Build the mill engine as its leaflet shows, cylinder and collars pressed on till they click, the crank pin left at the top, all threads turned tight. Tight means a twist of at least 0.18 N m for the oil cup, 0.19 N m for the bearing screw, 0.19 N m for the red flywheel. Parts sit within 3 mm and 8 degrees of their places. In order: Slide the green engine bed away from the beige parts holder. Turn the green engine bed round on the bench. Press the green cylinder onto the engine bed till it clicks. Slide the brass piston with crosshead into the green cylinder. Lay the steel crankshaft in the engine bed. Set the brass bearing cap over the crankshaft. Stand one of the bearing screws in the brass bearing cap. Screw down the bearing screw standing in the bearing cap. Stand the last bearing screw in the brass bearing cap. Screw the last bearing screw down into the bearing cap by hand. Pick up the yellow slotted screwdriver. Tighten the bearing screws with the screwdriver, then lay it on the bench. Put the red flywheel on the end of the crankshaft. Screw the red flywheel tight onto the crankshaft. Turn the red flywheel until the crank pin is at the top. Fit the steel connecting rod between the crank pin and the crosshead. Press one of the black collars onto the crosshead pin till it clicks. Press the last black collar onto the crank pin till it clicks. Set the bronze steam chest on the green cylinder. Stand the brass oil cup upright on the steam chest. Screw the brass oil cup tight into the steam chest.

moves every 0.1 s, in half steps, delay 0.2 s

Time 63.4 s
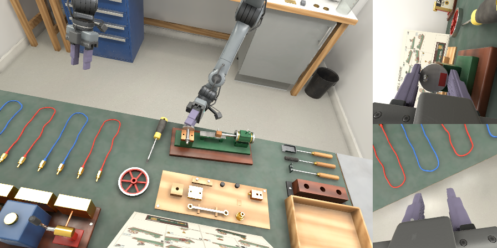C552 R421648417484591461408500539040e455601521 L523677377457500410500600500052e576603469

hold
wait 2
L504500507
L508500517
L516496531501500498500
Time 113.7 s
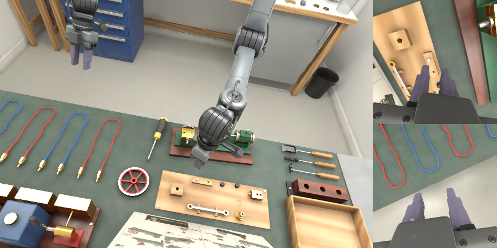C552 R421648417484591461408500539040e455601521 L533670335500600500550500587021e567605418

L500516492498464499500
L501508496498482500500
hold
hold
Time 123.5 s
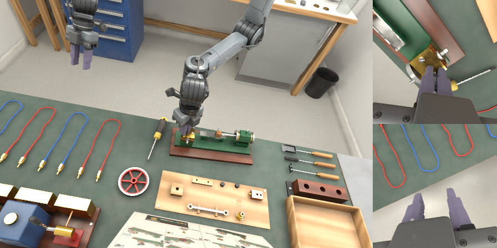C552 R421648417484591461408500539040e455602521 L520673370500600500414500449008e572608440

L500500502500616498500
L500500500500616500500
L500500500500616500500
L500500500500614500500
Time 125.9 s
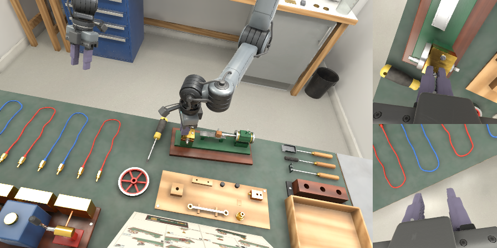C552 R421648417484591461408500539040e455602521 L520673370500600500511500401008e574607426

L499502502502498500510
L499502502502498500508
hold
hold
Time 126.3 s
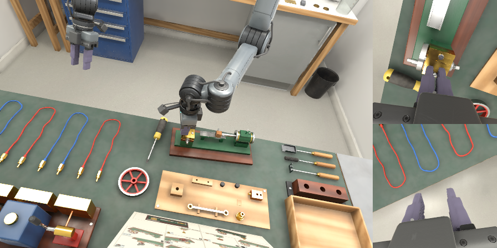C552 R421648417484591461408500539040e455602521 L520673370500600501506501400008e574607425

hold
hold
L500500500500492500500
L500500500500452500500
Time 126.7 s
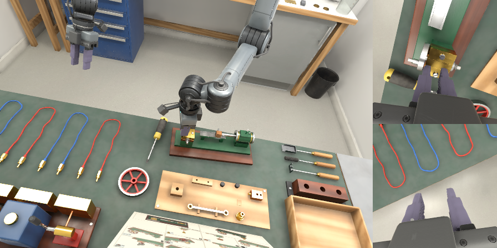C552 R421648417484591461408500539040e455602521 L520674370500600501507501400016e573607425

L500500500498410500500
L500500500498390500500
L500500500500386500500
L498498500500386500500
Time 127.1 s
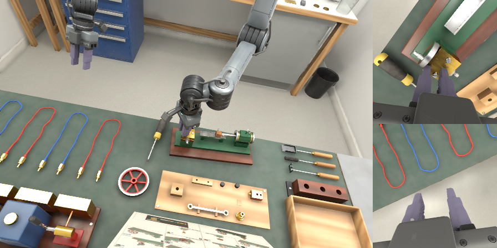C552 R421648417484591461408500539040e455602521 L520674370500600500551500414015e573608429

L500498500500386500500
L502500500500388500500
L500500500498388500500
L500500498498388499500
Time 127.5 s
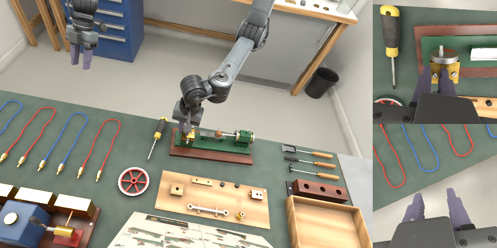C552 R421648417484591461408500539040e455602521 L520674370499600501599501484016e573608437

L500500500500388500500
L500500500500388500500
L500500500500388500500
L500500500500386500500
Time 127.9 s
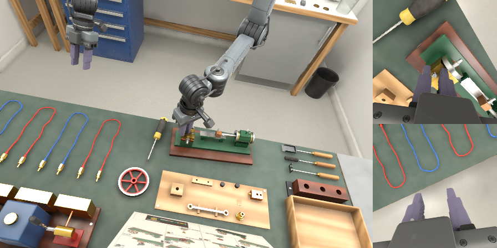C552 R421648417484591461408500539040e455602521 L520674370499600500577501564016e575608440

L500500500500386500500
L500500500500388498500
L500500500500388498500
L500500500500386500500
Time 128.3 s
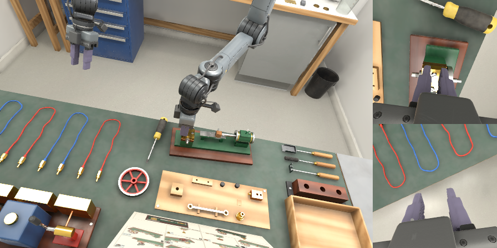C552 R421648417484591461408500539040e455602521 L520674370500600500501500600016e575608442

L500500500500386500500e484500494
L500500500500388500500
L500500498500388500500
L502500500500386498500
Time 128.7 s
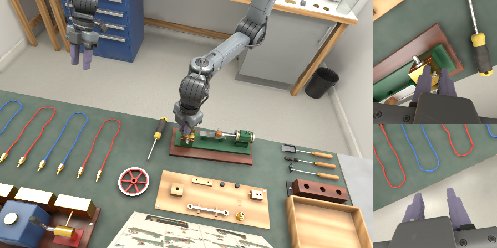C552 R421648417484591461408500539040e455602521 L521674370500600500432500573016e574608441

L500500500500386498500
L498500500500388500500
L500500500500388500500
L500500500500386500500
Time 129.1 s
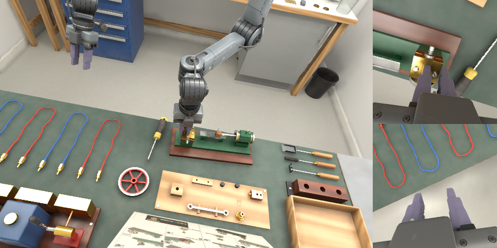C552 R421648417484591461408500539040e455602521 L520674370501600500401501485016e570608438

L500500500500386500500e478498493
L500500500500388500500e495500497
L502500500500388500484e500500498
L500500500500388500500e498498500
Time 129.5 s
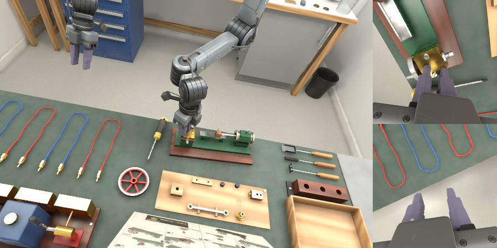C552 R421648417484591461408500539040e455602521 L520674370500600500447500415016e563608437

L498500500500394500500e498498500
L500500500500434500500
hold
L500500502500496500500
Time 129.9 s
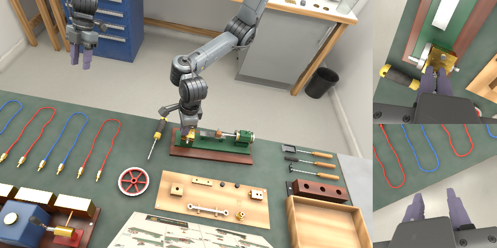C552 R421648417484591461408500539040e455602521 L520674370500600500523500403008e563608437

L500500502500508500500
L500500502502548500500
L500500502502592500500
L500500502500612500500
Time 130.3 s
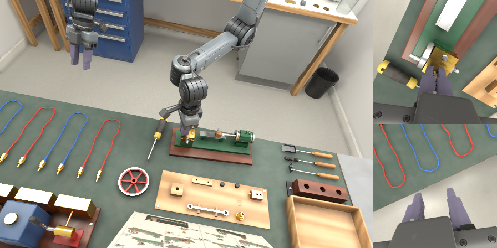C552 R421648417484591461408500539040e455602521 L520674370500600500521500402008e563608437

L500500502500616500500
L500500502500616500500
L500500500500616500500
L500502500500616498500
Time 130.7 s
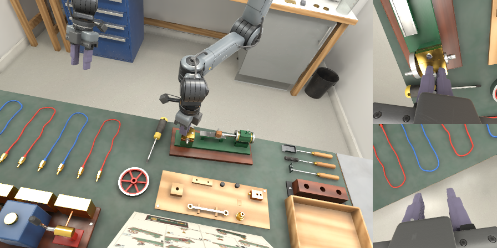C552 R421648417484591461408500539040e455602521 L520674370500600500451500413008e569608439

L500502500500614498500
L500502500500612500500
L500502500500614500500
L500502500500614500500
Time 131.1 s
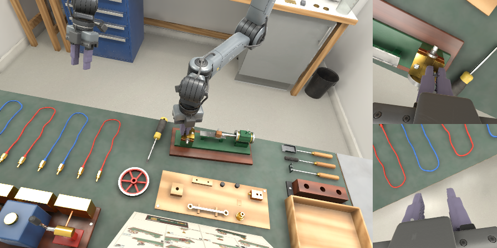C552 R421648417484591461408500539040e455602521 L520674370501600500400501491008e574609440

L500502500500614500500
L498502500500614500500
L498502500500614500500
L498502500500614500500
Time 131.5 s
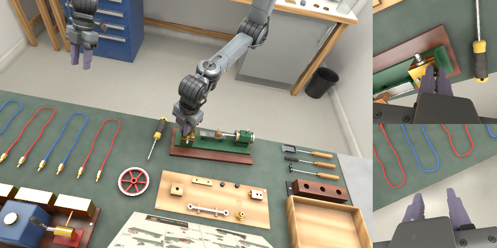C552 R421648417484591461408500539040e455602521 L521674370500600500429501570008e575609442

L498502500500614500500
L498502500500612500500
L498502500500612500500
L498502500500612500500
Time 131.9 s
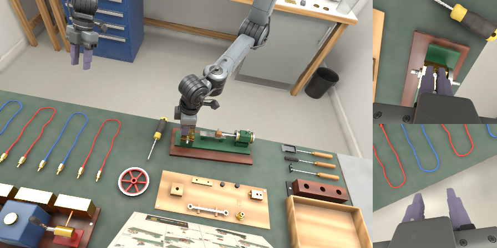C552 R421648417484591461408500539040e455602521 L521674370500600499508501600008e576609440

L498502500500614500500
L499502502500614500500
L499502502500612500500
L499502502500614500500
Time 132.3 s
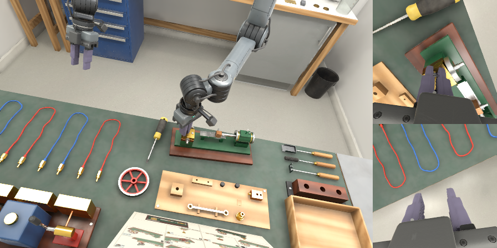C552 R421648417484591461408500539040e455602521 L521674370500600499581501559008e575608436

L499502502500614500500
L499502502500612500500e499496480
L499502502500612500500e497500503
L499502502500612500500e497500503
